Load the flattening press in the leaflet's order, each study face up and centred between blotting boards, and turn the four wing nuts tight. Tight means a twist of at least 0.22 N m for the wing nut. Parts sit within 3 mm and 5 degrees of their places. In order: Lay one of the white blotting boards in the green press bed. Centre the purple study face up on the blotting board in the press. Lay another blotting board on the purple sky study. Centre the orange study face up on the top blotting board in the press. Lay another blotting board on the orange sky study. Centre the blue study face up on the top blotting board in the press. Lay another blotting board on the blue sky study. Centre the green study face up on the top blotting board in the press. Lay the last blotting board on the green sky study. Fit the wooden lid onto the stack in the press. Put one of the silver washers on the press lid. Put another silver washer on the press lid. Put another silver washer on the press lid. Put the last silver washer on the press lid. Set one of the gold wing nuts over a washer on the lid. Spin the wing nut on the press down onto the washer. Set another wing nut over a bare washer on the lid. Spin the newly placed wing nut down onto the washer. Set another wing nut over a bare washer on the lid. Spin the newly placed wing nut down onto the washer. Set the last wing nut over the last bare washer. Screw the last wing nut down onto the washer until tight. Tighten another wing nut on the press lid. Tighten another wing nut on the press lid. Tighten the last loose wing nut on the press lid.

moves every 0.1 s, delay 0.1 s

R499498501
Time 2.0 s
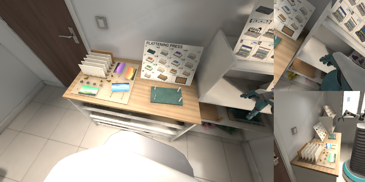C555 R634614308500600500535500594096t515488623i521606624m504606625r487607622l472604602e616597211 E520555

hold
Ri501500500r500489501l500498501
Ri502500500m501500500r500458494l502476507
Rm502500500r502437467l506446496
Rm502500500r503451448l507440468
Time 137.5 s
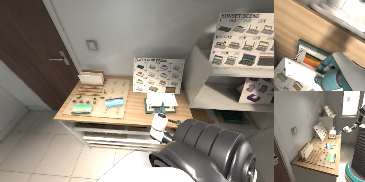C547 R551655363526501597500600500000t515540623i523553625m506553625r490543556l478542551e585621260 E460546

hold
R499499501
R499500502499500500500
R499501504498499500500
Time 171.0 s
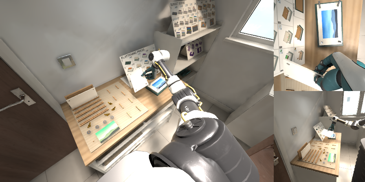C547 R521631417414550510551586511000t516539623i525552625m507553625r490543556l478542551e564597328 E460546

R557513520503537521500t504527487
R556520516505537520500
R555527508507535518500
R553531501508533516500
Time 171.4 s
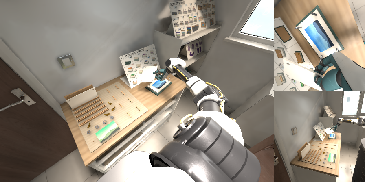C547 R545635428420523555523597493000t516539623i525552625m507553625r490543556l478542551e584589321 E460546

R546531495507527512500
R538529492506522509500
R524524492504514505500
R512521494503507503500
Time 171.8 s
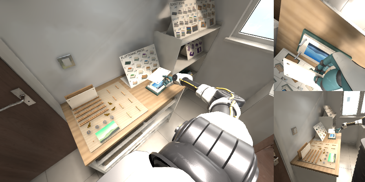C547 R563646429442505581504600497000t516539623i525552625m507553625r490543556l478542551e592588313 E460546

R502514497
R499509498500501500500
hold
R498500498
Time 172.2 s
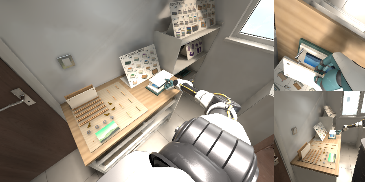C547 R569654428450500587500600500000t516539623i525552625m507553625r490543556l478542551e591593311 E460546

hold
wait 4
R498497499
hold
R498497498
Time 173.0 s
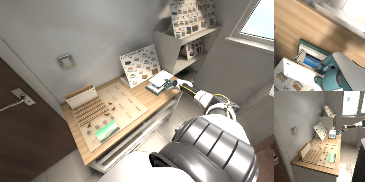C547 R569655428450501587500600499000t516539623i525552625m507553625r490543556l478542551e590594311 E460546

hold
hold
R497498499500499500500t505528487i495485493
R496499499499499501500
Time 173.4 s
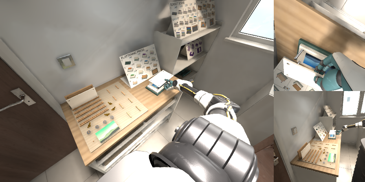C547 R569655428450501587500600499000t516539623i525552625m507553625r490543556l478542551e590594311 E460546

R495500499499499501500
R495501500498498501500
R496501499498498501500
R496500499
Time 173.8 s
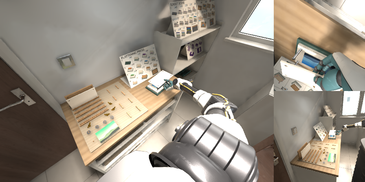C547 R567656428448502586499600497000t516539624i527550624m507553625r490543556l478542551e589595312 E460546

R497499498499499501500
hold
Rt505529486i492486493
hold
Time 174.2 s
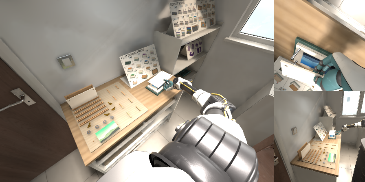C547 R567656428447502585497600496000t516539624i527550624m507553625r490543556l478542551e588595313 E460546

R499498499
R500501499501500501500
R500503499502499503500
R500506498502498503500
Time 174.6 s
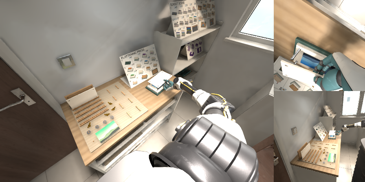C547 R567657428447501585496600497000t516539624i527550624m507553625r490543556l478542551e587595313 E460546

R499506499502498502500
R498508498t506529486i492485492
R498508498
R499507498
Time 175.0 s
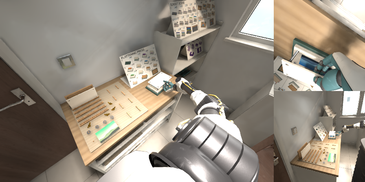C547 R567660428445497584493600499000t517538624i527550624m507552625r490543556l478542551e584598315 E460546

R498504499
hold
hold
hold
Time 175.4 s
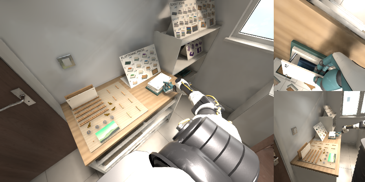C547 R567663428445498584494600499000t517538624i527550624m507552625r490543556l478542551e581599316 E460546

R499498498
R499498498498500500500
R499498498495500498500
R498498498493500495500t503517493i495490495m498492496
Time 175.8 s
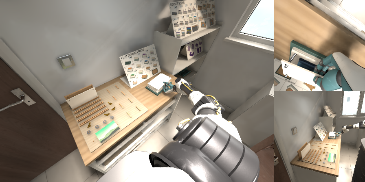C547 R567663428445499584494600496000t517538624i527550624m507552625r490543556l478542551e581599316 E460546

R498498498491500491500t500502500i499499500m500499500
R498497499490500489500t500498500i500502500m500502500
R498496499491500486500t500497500i501505500m501504500
R497496500492499485500t500496500i503510501m500508500r500499502l500499501
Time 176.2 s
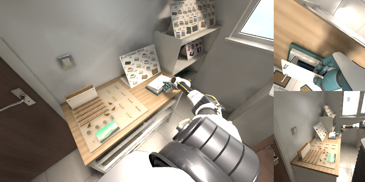C547 R567663428446517582507598483002t516535624i527552625m507554625r490543556l478542551e581599316 E460546

R498497500492499485500t500496500i499508501m500508500r500499504l501498503
R498497500491500485500t499499500i498504500m499507500r500499503l501497504
R498499499489500485500t499501500i496501500r500499506l501499505
R499500498488500487500m499505501
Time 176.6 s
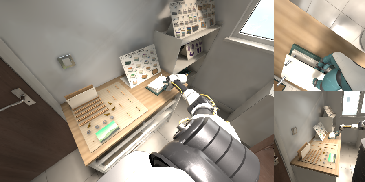C547 R567663428451539578528592472012t516532624i526560625m507559624r490541560l479539555e578601318 E460546

R502501495491500491500r500499504l500500503
R505501492494500494500m500505502r500500502
R506501491m500503502r500500502l500500502
R508499490500500500500
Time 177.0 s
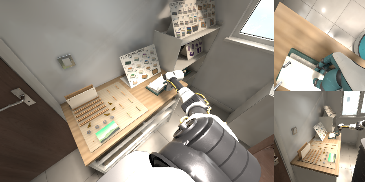C547 R568665427456553573538584462013t515533624i524561625m506562624r490540565l479539558e572602321 E460546

R511495488502500502500m500502501
R513489487504500503500m500499500
R513483486505500504500m500497499
R509484487504500504500
